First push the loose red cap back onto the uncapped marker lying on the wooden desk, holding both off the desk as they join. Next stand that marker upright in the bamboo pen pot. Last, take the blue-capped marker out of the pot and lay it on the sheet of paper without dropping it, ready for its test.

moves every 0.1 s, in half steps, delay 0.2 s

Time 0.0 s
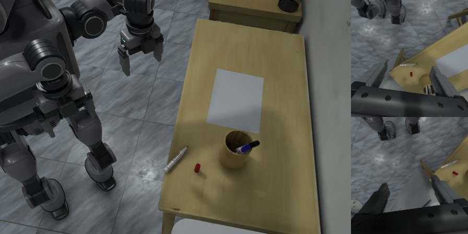C556 R441661353500600501583500556094e380616318 L483665406500600501583499556094e494615477

hold
R500504500 L500504500
R500516500e500516500 L500516500e500516500
R500532500e500532500 L500532500e500532500
R500544500e500542500 L500544500e500542500
R500550500e501546497 L500550500e503546501
R500548500e501544497 L500546500e502544499
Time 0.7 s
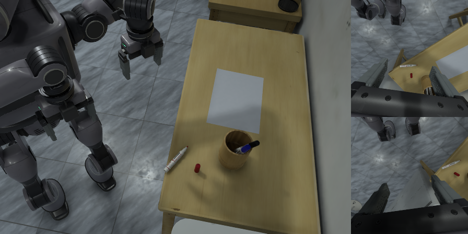C556 R441667353500600501583500556094e380622318 L483671406500600501583499556094e494621477

R500540500e500540500 L500540500e500540500
R500538500e500540500 L500540500e500540500
R500540500e500540500 L500540500e500540500
R500540500e500540500 L500540500e500540500
R500538500e500538500 L500538500e500538500
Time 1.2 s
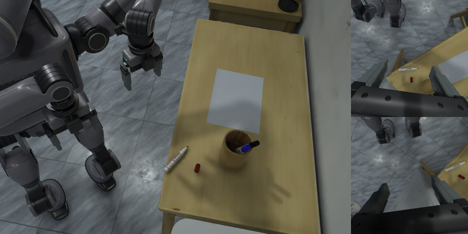C556 R442680352500600501583500556094e380634318 L483684406500600501583499556094e494633477

R500536500e500536500 L500536500e500538500
R500528500e499534503 L500528500e497534499
R500514500e500522504 L500514500e496522500
hold
L500500500
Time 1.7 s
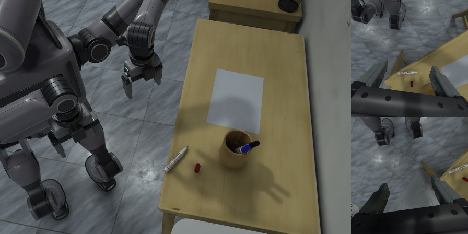C556 R441688352500600501583500556094e380643318 L483692406500600501583499556094e494642477

R500502500
hold
R500502500500500500460 L500502500500500500460
R502500499499500498460 L502508495500494500460
R504500500500500496460 L507514488501484502460
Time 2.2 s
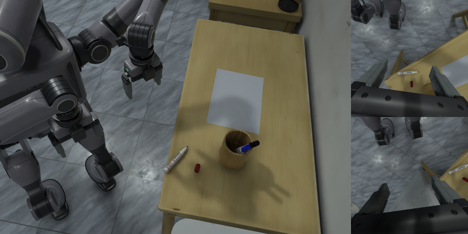C556 R441688353500600501583500556094e380643318 L483692406500600501583499556094e494643477

R507500501501500493500 L512522483500474504500
R507500501500500491500 L514528478500468504462
R509500500499502489468 L517530474500464504500
R511500499499502487500 L516532473500462504500
R513500500499500487500 L516532473498464505500
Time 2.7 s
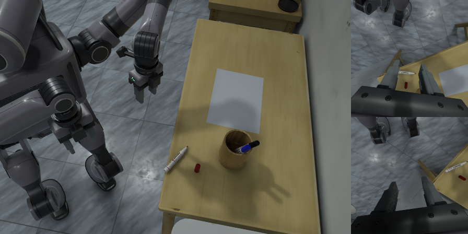C556 R443688353507600500583494556044e379643317 L487698401497600501566501575044e494639472

R514498502500500487500 L516532473498464505500
R514498502500500487500 L517530474500464504500
R513500500500500485500 L515530475500464504500
R513500500500502485500 L517530474500464504500
R513498500500502487500 L516532473500464504500
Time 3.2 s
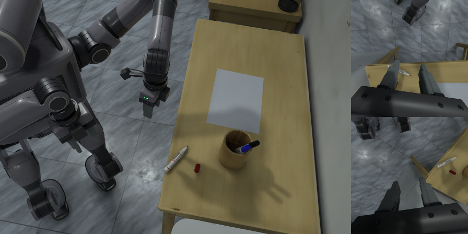C556 R447688353520598499582484555044e377643315 L491707394493600499536504593044e496636465

R513498500500500487500 L516532473498464505500
R513500500500500485500 L517530474498464505500
R513498500500500485500 L517530474500464504500
R513498500500500487500 L516532473501464506500
R513498500500502487500 L516532473501464506500
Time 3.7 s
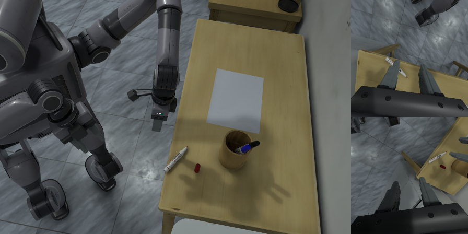C556 R451687353533594499579473555044e374644313 L496716387489599496502505600044e498635457

R512500503500502485500 L518530472500464504500
R512498501500500485500 L516530473500464504500
R513498500500500487500 L517530474500464504500
R513498500500500487500 L519532474500462504500
R513500500498502486500 L517532474500464504500
